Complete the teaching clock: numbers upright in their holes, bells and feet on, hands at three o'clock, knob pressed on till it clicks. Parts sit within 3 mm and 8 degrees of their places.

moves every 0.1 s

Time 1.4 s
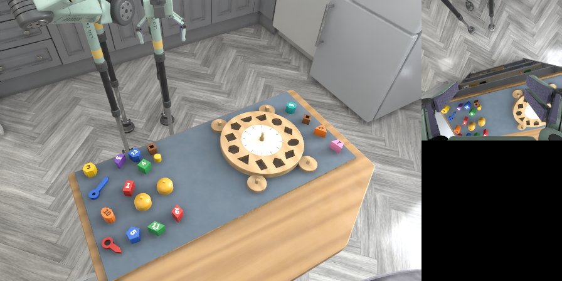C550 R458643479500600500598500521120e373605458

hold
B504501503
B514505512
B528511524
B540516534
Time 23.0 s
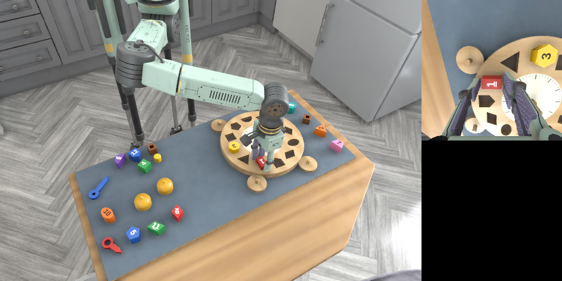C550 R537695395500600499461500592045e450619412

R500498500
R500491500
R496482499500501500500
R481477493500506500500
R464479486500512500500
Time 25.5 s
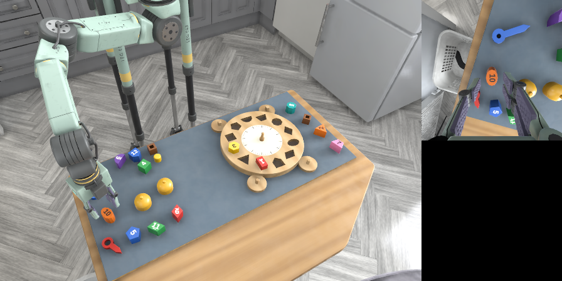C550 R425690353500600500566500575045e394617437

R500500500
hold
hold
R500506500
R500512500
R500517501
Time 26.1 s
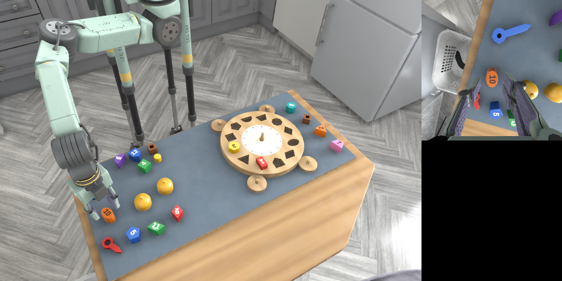C550 R424692353500600500566500575045e394619437

R500518500
R499514500
R500509500
R500504500
hold
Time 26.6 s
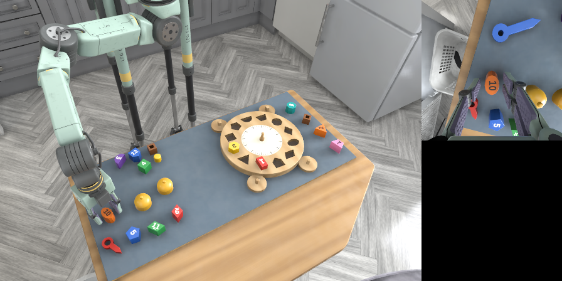C550 R424698353500600500566500575045e393621436

R500500500
hold
R500500500500500500472
hold
hold
hold
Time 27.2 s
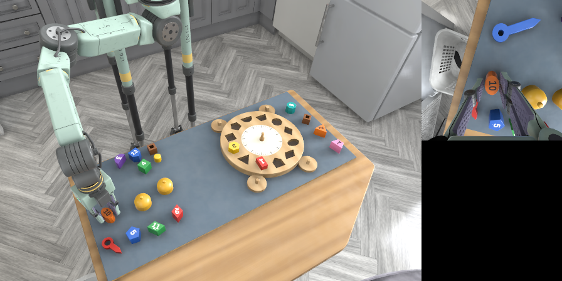C550 R424698353500600500566500575028e393621436

hold
hold
hold
hold
R500499500
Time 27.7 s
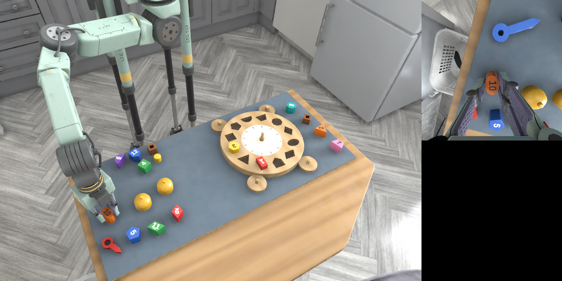C550 R424699353500600500566500575026e393621436

R500492500
R501482500500499500500
R503468502500494500500
R509460505500486501500
R527466512500472500500
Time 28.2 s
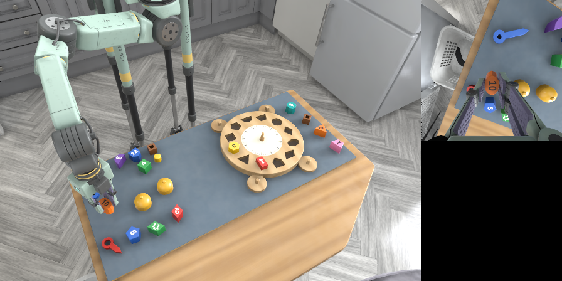C550 R427685354500600500555500583026e394616438

R545479520500460500500
R554491525500454500500e502498499
R555497526500453500500
R556500526501452500500
R556500526501453500500
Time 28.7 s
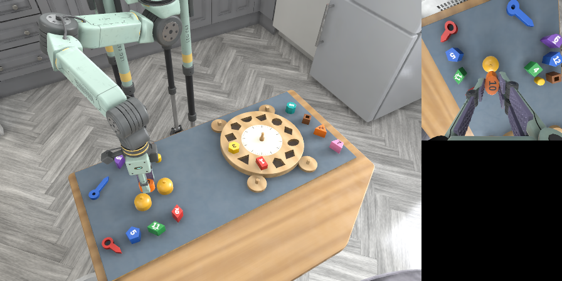C550 R455681367499600500474500597026e396613437

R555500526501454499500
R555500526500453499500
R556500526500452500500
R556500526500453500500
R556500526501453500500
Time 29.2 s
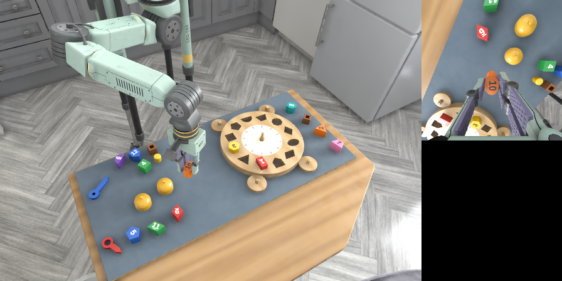C550 R485681381499600500410500543026e406615429

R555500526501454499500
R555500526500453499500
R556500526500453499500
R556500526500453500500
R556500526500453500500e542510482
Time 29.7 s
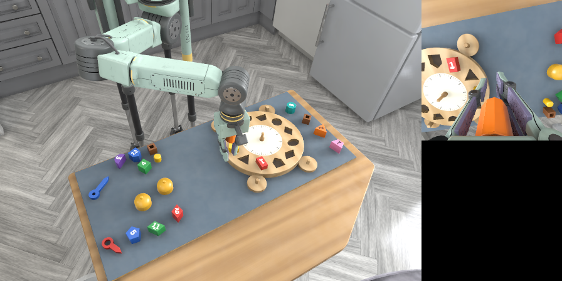C550 R514681394499600500408499460017e424618418

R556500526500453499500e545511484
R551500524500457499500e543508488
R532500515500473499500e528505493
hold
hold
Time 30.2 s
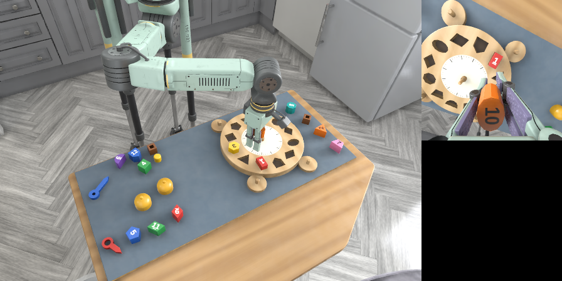C550 R531681402500600500439500421017e441622413

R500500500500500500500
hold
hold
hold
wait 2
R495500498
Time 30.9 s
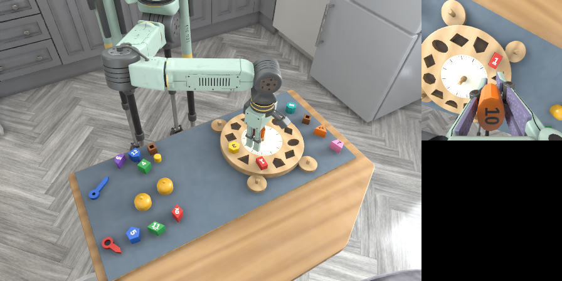C550 R531681402500600500439500421017e441622413

R490500495
R483500491
R478500489
R472500486
R468500484
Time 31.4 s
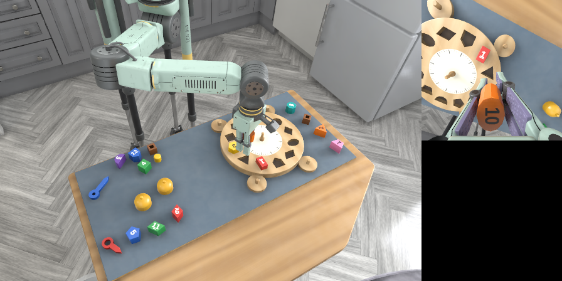C550 R522681398500600500439500421017e433622414

R466500483
R466501483
R466505483
R468510484
R471517485
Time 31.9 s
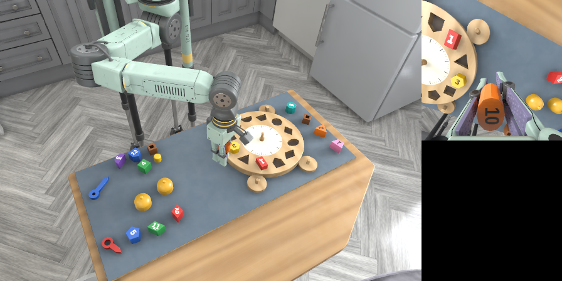C550 R506682390500600500439500421017e419624419

R475524487
R484528492
R491530496
R497526499
R500522500
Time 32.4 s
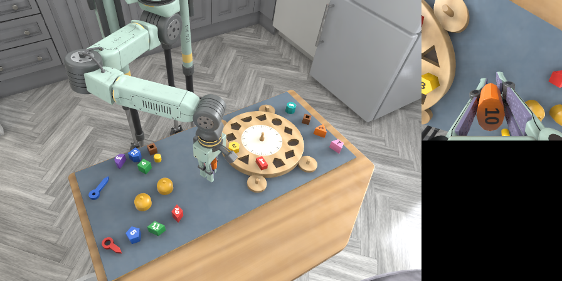C550 R497696385500600500439500421017e413631420

R500516500
R500510500
R500504500
hold
hold
hold
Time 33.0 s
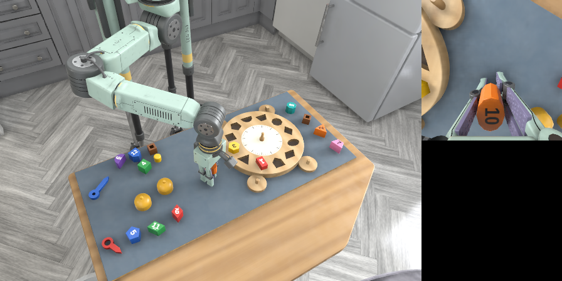C550 R497702385500600500439500421017e413633420

hold
hold
R501500499
hold
R500500500
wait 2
R500500500500500500515
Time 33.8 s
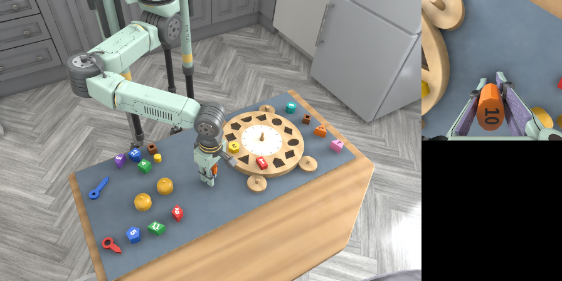C550 R497702385500600500439500421017e414633420

hold
hold
hold
hold
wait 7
R500500500500500500506
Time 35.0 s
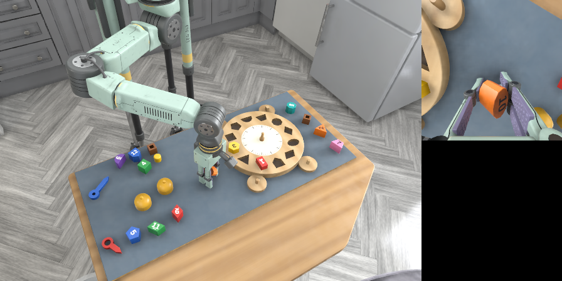C550 R497702385500600500439500421032e414633420

hold
hold
hold
hold
hold
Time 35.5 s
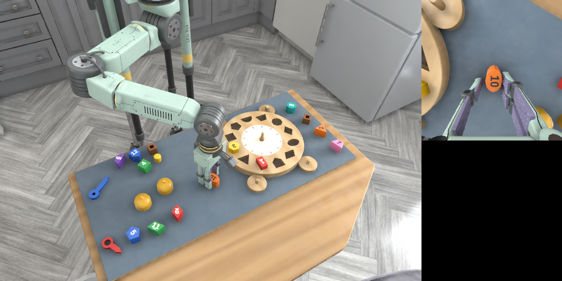C550 R497702385500600500439500421038e414633420

hold
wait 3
R503496497500502499500
R505492494500503499500
R505492493500503500500
R505493494500503500500
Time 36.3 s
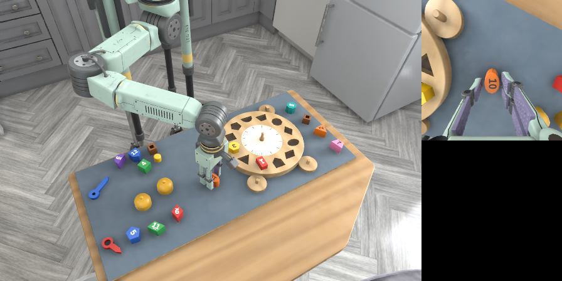C550 R498699383500600500436500423038e415632419

hold
R501498499
hold
hold
R500500500500500500479
hold
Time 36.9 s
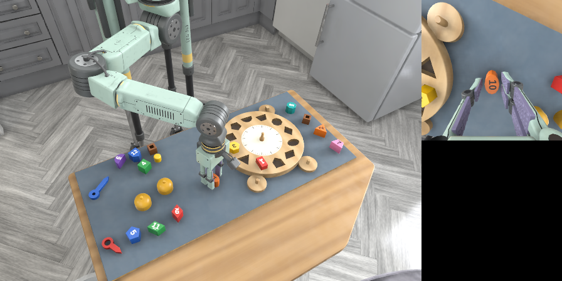C550 R499698382500600500435500424038e416631419

hold
hold
hold
hold
hold
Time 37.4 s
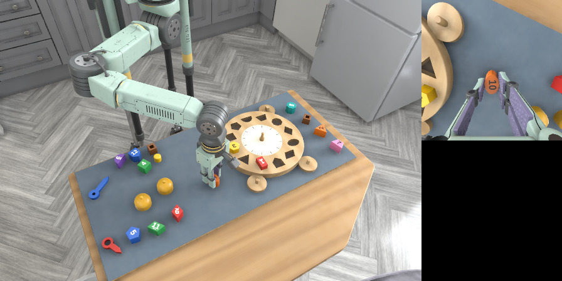C550 R499698382500600500435500424026e416631419

hold
R500496500
R500487500
R502474501500498500500
R506462503500494500500e505485500
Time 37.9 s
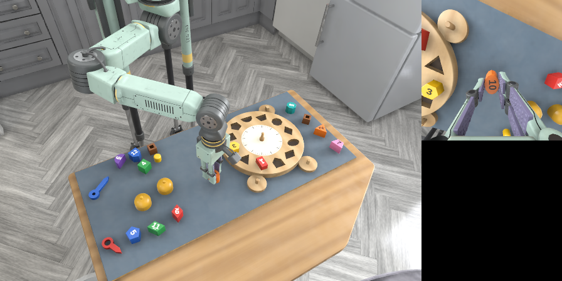C550 R500691383501600500436500423026e416629419

R521462511500487500500
R541474522500479501500
R557486531500474501500
R562495534500473500500
R562499533500472499500
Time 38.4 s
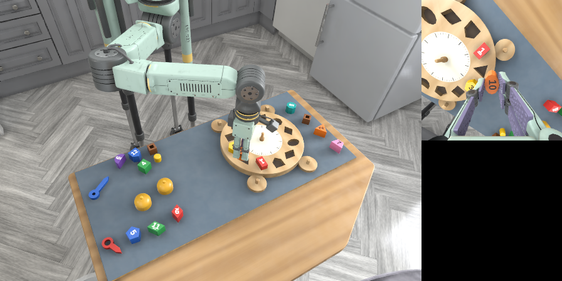C550 R524681396500600500473500404026e433623414

R563500534500472499500
R561501533500473500500
R561501533500472500500
R558502531500474499500
R554505529500476499500
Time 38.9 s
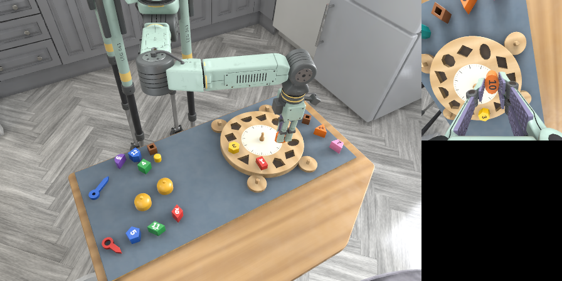C550 R556682413499600500521500402026e463624411

R542511523500481499500
R528519515500485499500
R514522507500491499500
R505519502
R501511500
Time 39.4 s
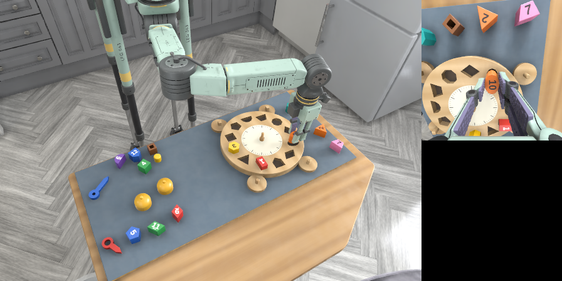C550 R566690418500600500539500408026e476629413

hold
hold
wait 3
R500501500
hold
R500501499500501500500
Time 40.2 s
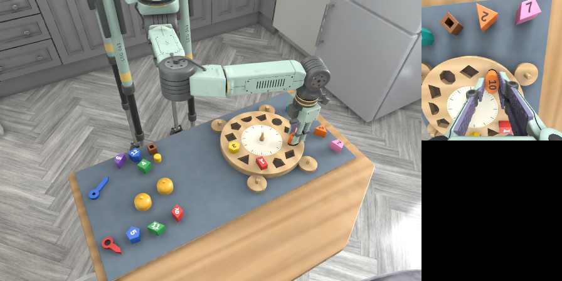C550 R566691418500600500539500408026e476630413

R500502499
R500503500
hold
R500503500
R500504500
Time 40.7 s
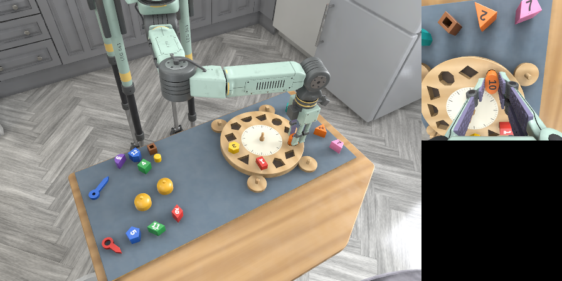C550 R566692418500600500538500408026e476631412

R500506500
R500506500
R500506500
R500504500
R500502500
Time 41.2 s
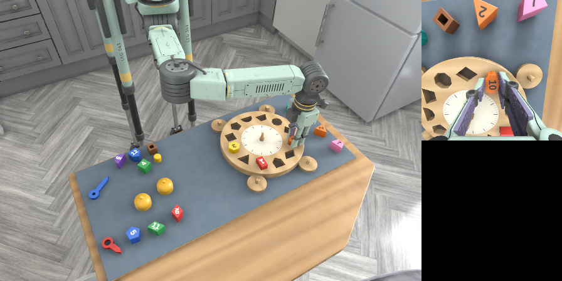C550 R566695418500600500538500408026e476632412

hold
hold
R500500500500500500524
hold
hold
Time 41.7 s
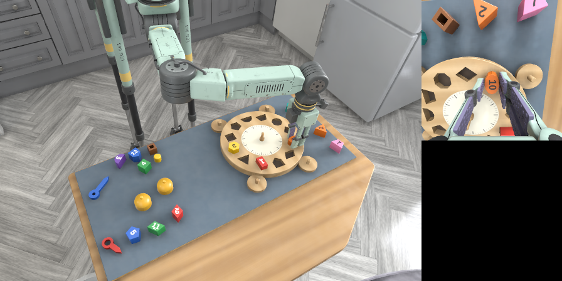C550 R566695418500600500538500408033e476632412

hold
hold
hold
R500499500
R500493500
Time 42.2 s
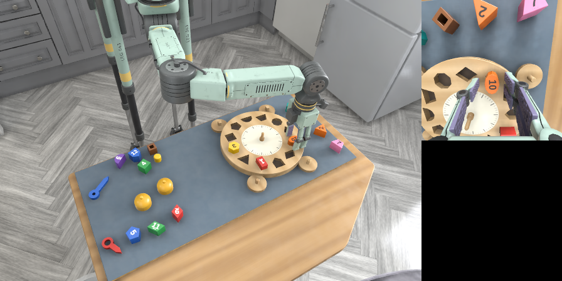C550 R566695418500600500538500408050e476632412

R502485501500502500500
R509478505500512500500
R520477512500523500500
R533484520500532501500e535493512
R542492526500536501500
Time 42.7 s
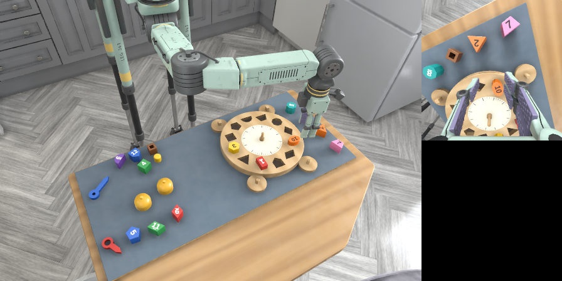C550 R576686424500600500503500400050e484627415

R543499527500536500500
R540502524499534500500
R532505519499528499500
R523508514499520499500
R513510507500513499500
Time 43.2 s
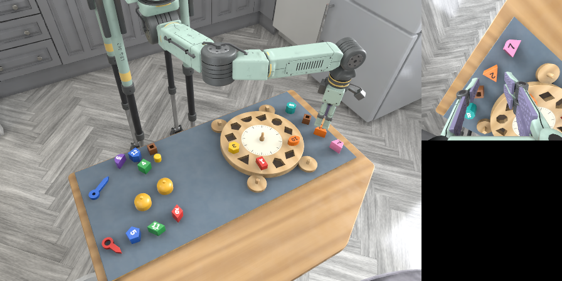C550 R593688435500600500455500411050e503627424

R505510503500506500500
hold
R500502501500500499500
hold
hold
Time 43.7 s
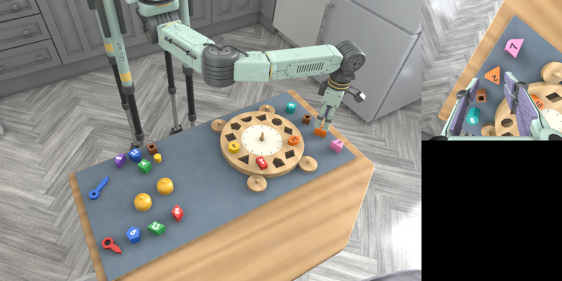C550 R594690435500600500452500412050e504629425

hold
R500506499
R500512499
R500517500
R500517500
R500514500
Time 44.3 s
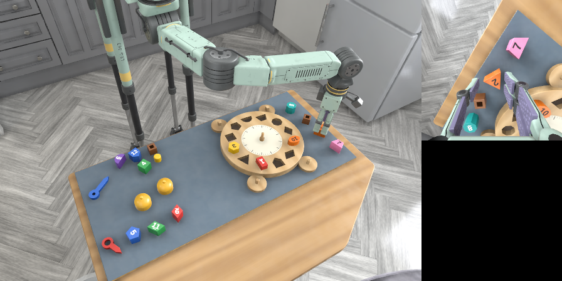C550 R594696435500600500452500412050e504632424

R501510500
hold
hold
hold
R499500500500500500475
hold
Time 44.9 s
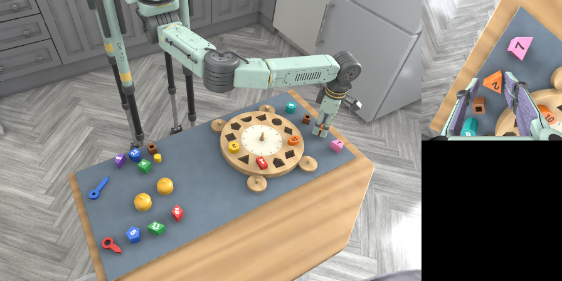C550 R594698435500600500452500412050e504633424

R500500500
hold
hold
hold
hold
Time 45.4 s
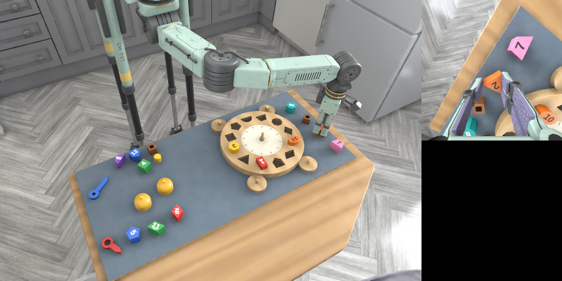C550 R594698435500600500452500412035e504633424

hold
R500495500
R500487500
R497474499500497500500
R492461496500489500500
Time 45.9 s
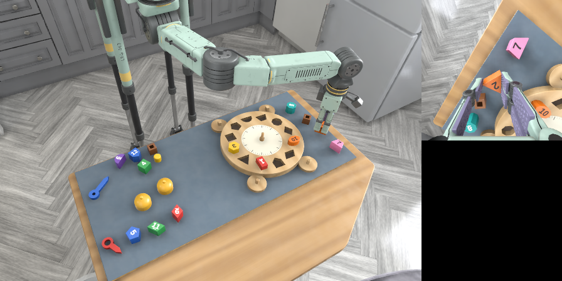C550 R594693435500600500453500412035e503630424

R477460488500477500500
R456472478500464500500
R440488471500455501500
R435496469500452501500
R435500469501452501500
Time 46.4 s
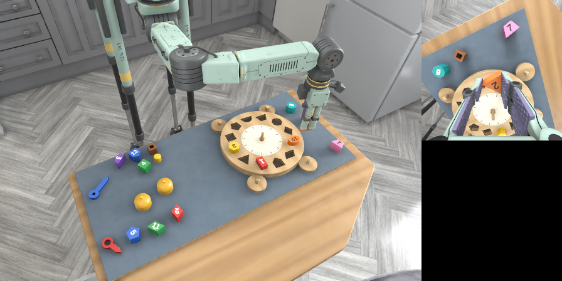C550 R570681424501600499516499401035e480624415

R435501469501452501500
R433501468500451501500e435512490
R435501469500452501500
R437503470500454501500
R444506473500458501500
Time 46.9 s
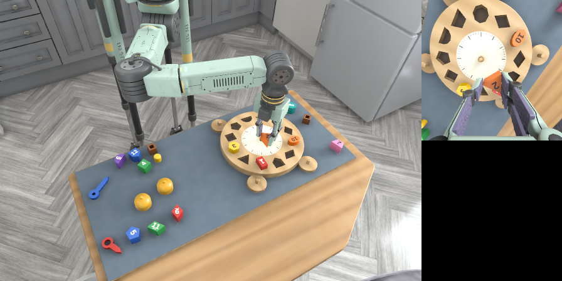C550 R537681408501600500585499448035e446629411

R456512478500465501500
R470520485500474501500
R483523492500483501500
R494519497
R499511500
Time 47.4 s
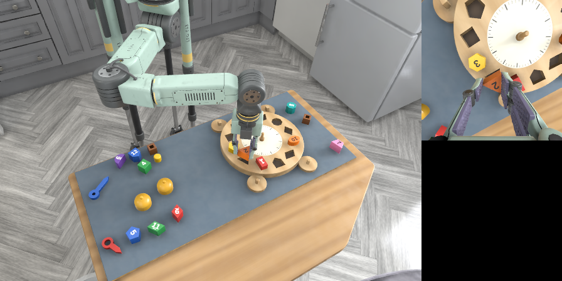C550 R523690401500600500599500487035e433636412

R500505500
R500501500
hold
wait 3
R501501499
R501502498
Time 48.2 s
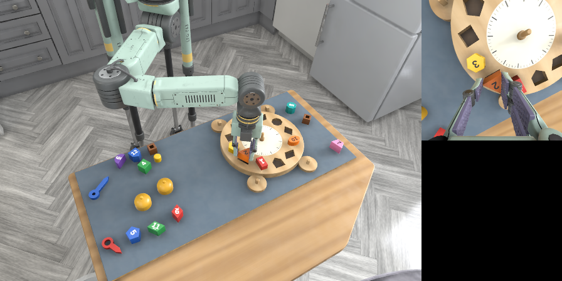C550 R523691401500600500599500487035e433636412

R500502499
R500502500
R500502500
R500504500
R500505500
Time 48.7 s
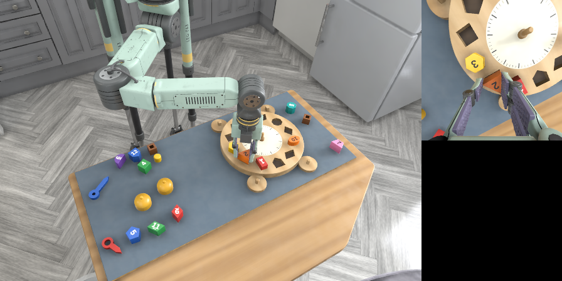C550 R523693400500600500599500487035e433637412

R500506500
R500506500
R500506500
R500504500
R500502500
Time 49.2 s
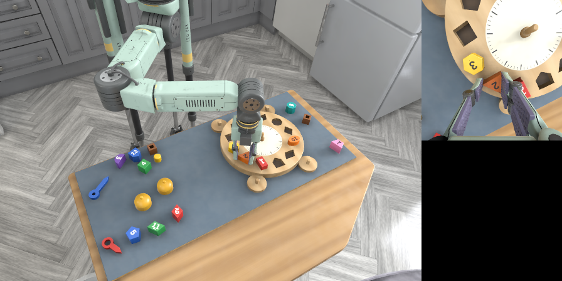C550 R523695400500600500599500487035e433638412

hold
hold
R500500500500500500510
R500500500500500500509
hold
hold
